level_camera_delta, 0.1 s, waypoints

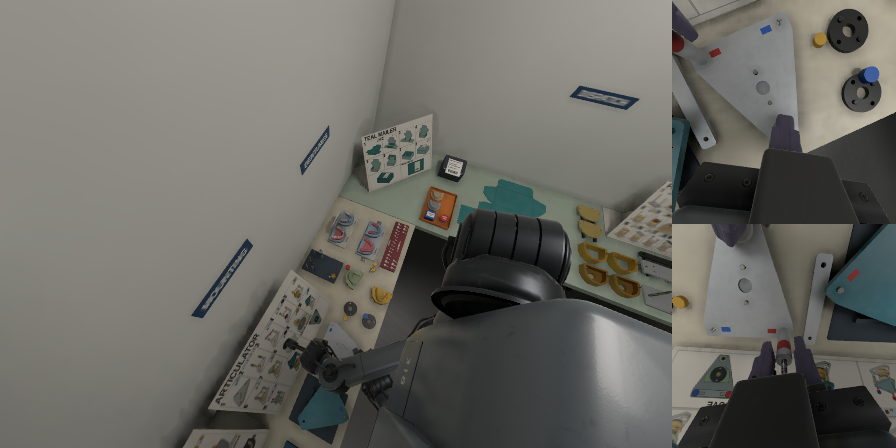R -58 942 -28, 0 100 0, -18 0 -98, 27. L 78 976 -26, -21 91 34, 86 0 52, 0. Base. Camera 1018, 0 88 48, 100 0 0

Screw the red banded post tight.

R500499500500499500500 L501503501500500500501 B500500500
